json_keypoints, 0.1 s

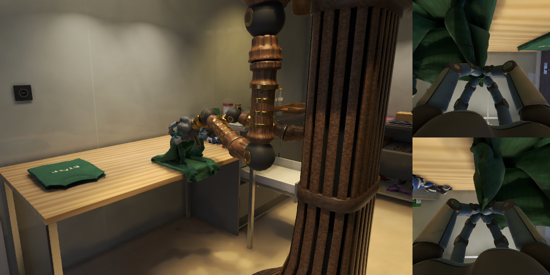R 726 -106 966, 89 0 -46, 33 71 63, 5, tips 0 -14 174, 12 2 170, 2 10 172, -10 -3 172. L 711 98 982, 89 0 -46, -32 71 -63, 9, tips 0 16 174, 13 1 172, 1 -13 172, -13 2 172. Base. Camera -463 1078 1319, 68 -70 -22, -72 -69 0
{"right": {"points": [619.4, -105.9, 1021.1, 721.9, -115.0, 958.2, 730.1, -97.5, 973.9], "thumb": [0.0, -14.1, 173.9], "index": [12.2, 1.6, 170.5], "middle": [2.4, 10.4, 172.3], "ring": [-9.9, -3.3, 172.3]}, "left": {"points": [604.2, 98.7, 1037.3, 706.2, 108.4, 973.2, 715.4, 88.1, 991.3], "thumb": [0.0, 15.7, 174.1], "index": [12.8, 1.4, 171.6], "middle": [0.5, -12.7, 172.3], "ring": [-12.8, 1.6, 172.2]}, "base": [0.0, 0.0, 0.000]}

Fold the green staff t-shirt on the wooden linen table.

{"right": {"points": [605.6, -105.1, 1005.3, 710.9, -112.9, 947.4, 717.0, -98.7, 960.1], "thumb": [0.0, 6.6, 159.0], "index": [-13.7, 0.5, 151.3], "middle": [-0.4, -19.4, 149.0], "ring": [19.8, 0.4, 148.2]}, "left": {"points": [588.2, 98.5, 1020.3, 693.6, 105.3, 962.6, 699.6, 91.1, 975.4], "thumb": [0.0, -4.7, 160.0], "index": [-14.9, -0.4, 150.1], "middle": [-0.4, 17.1, 150.2], "ring": [16.8, 0.3, 149.3]}, "base": [-0.1, 0.0, 0.000]}
